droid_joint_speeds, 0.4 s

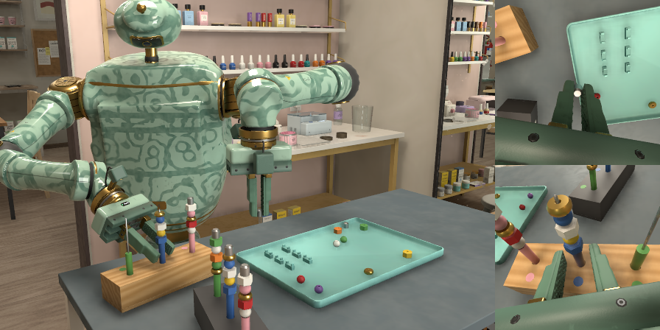R joints 81 11 -80 80 -128 37 -3, 610 142 69, 39 77 -50, 89 -45 1, 30. L joints 119 53 -104 93 134 -108 91, 546 314 129, -1 0 -100, -31 95 0, 11. Torso joints 227. Base. Camera 1378 374 410, -97 -9 -23, -9 100 -1

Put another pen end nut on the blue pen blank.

[0.00, 0.00, 0.00, 0.00, 0.00, 0.00, 0.00, 0.73, 0.22, -0.58, -0.20, -0.37, 0.29, 0.07, 0.78, 1.00, 0.001, 0.000, 0.000, 0.000]
